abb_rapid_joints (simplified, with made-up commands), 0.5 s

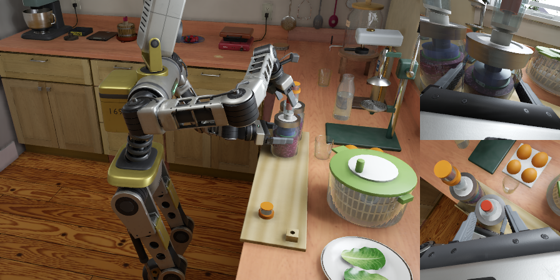R joints 104 16 -83 94 -98 75 43, 490 60 1150, 43 33 -84, 62 -79 0, 60. L joints 22 16 -56 114 -50 -75 -114, 505 76 1008, 99 14 -8, 14 -99 0, 100. Torso joints 448. Base. Camera 334 -1221 1703, -7 87 -49, 100 9 0
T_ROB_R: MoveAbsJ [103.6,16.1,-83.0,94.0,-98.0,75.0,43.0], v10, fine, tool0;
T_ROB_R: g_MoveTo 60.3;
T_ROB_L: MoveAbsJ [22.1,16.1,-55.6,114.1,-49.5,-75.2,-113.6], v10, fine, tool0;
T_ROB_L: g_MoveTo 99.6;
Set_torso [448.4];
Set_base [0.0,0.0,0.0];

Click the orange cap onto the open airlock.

T_ROB_R: MoveAbsJ [103.7,39.0,-83.6,119.7,-99.7,78.1,55.3], v300, fine, tool0;
T_ROB_L: MoveAbsJ [22.1,16.1,-55.4,114.2,-49.2,-75.4,-113.9], v10, fine, tool0;
T_ROB_L: g_MoveTo 89.6;
